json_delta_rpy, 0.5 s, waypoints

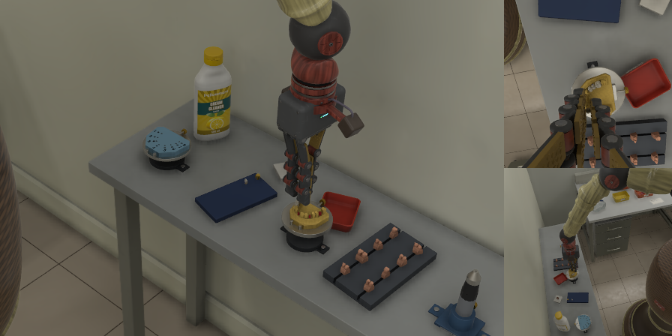R 395 -478 118, 1 0 -100, 87 -49 1, 5. Camera -582 -682 947, 75 22 -63, 32 -95 5

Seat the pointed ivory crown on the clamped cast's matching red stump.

{"arm": {"position": {"x": -8.2, "y": -11.1, "z": -12.3}, "rotation": {"roll": -0.3, "pitch": 0.2, "yaw": 34.6}, "grip": 0.02}}
